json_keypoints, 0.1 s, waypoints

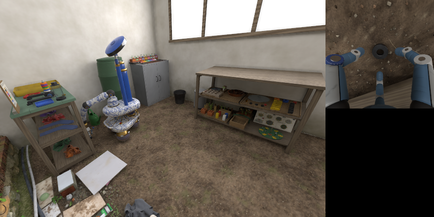R 450 -270 60, 0 0 -100, 87 50 0, 78, tips 0 -47 146, 40 24 146, -41 23 147. Base. Camera 623 1686 1242, -59 -67 -46, -72 69 -7
{"arm": {"points": [450.1, -270.1, 180.0, 407.6, -294.6, 60.1, 492.2, -245.7, 59.9], "thumb": [0.0, -46.7, 146.2], "index": [40.1, 23.7, 146.1], "middle": [-41.0, 23.5, 146.6]}, "base": [0.0, 0.0, 0.000]}

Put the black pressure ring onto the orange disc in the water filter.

{"arm": {"points": [451.3, -269.7, 146.3, 408.2, -294.5, 26.6, 493.4, -246.0, 26.0], "thumb": [0.0, -47.2, 146.1], "index": [39.8, 23.5, 146.2], "middle": [-40.9, 23.9, 146.1]}, "base": [-0.6, 0.1, 0.000]}
